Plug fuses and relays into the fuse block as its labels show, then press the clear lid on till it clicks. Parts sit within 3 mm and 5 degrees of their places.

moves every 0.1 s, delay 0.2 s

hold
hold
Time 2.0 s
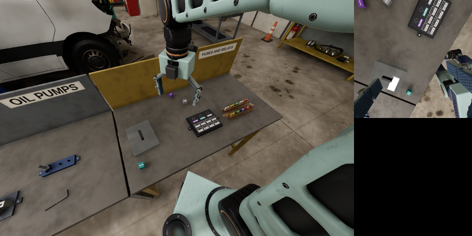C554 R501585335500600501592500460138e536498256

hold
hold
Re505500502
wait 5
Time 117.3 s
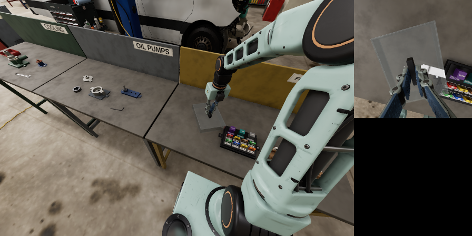C554 R553630352500600501596500527013e555507282

R542499472499474500500
R542499472500474500500
R542500471500474500500
R541499472500475499500
R539500474500475499500
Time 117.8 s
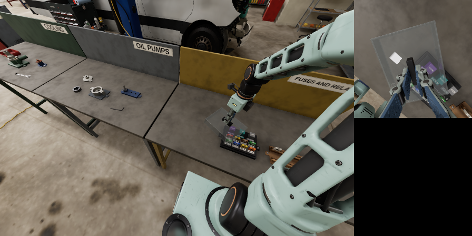C554 R576630336499600500573500569013e563504271

R537500475500476500500
R531499479500481500500
R523500485500486499500
R512508492500492499500
R503518497
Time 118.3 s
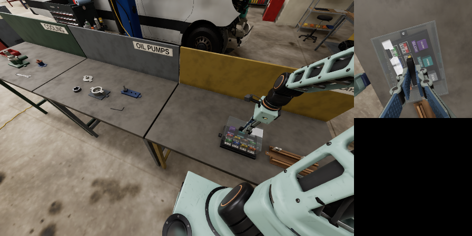C554 R593630325499600501543500590013e567503264

R500519500
R499515500
R500508500
hold
hold
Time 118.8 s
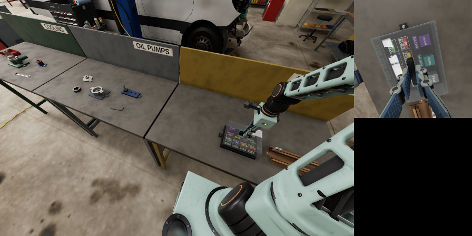C554 R595638323500600500539500592013e572505267

hold
hold
R497499499501500498500
R494499498501500496500
R495501498501500496500
R498503500
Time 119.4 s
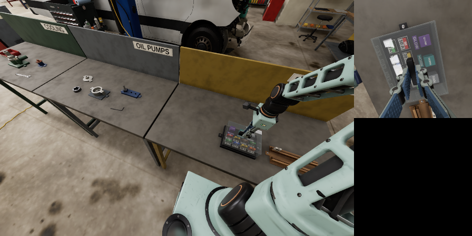C554 R594638323503600501539498592013e570504267

R502503501500500499500
R505502501
R504501501500500501500
R503502501499500503500
R502503501499500503500
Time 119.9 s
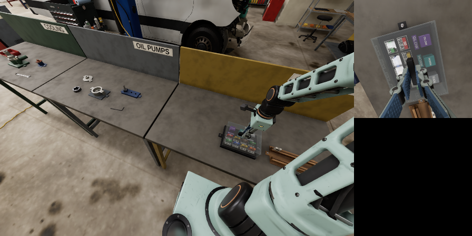C554 R595640323504600502539497592013e570505268

R501504501499501503500
hold
hold
hold
R500502500
